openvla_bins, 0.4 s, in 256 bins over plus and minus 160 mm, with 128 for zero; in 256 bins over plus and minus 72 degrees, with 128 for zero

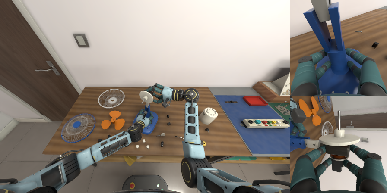R 35 -21 578, -85 -10 51, -28 -75 -60, 49, tips 18 -32 130, 19 33 131, -19 13 127, -19 -23 130. L 16 131 716, 32 -30 90, 89 41 -18, 35, tips 19 22 131, 19 -28 131, -19 -26 130, -19 30 131. Base. Head 0 47. Camera 681, 0 -68 -73

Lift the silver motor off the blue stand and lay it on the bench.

151 118 118 132 142 102 76 128 128 128 128 128 128 128 128 128 128 128 128 113 139 93 128 128 128 163 128 144 128 128 116 128 128 116 129 128 140 128 128 128 128 128 128
